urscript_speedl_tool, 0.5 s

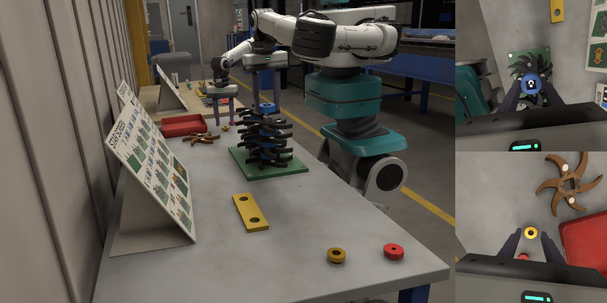R -47 434 1540, 0 100 0, -97 0 24, 54. L 103 270 1103, 1 100 0, -98 1 -19, 52. Base. Camera 1272, -3 35 94, 100 8 0

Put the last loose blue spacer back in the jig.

speedl(in_tool([0.000, 0.000, 0.026, 0.00, -0.01, 0.00]), a=5) # right
rq_move(227) # right
speedl(in_tool([-0.001, 0.001, 0.053, 0.00, 0.00, 0.00]), a=5) # left
rq_move(170) # left
set_base([0.000, 0.000, 0.000])
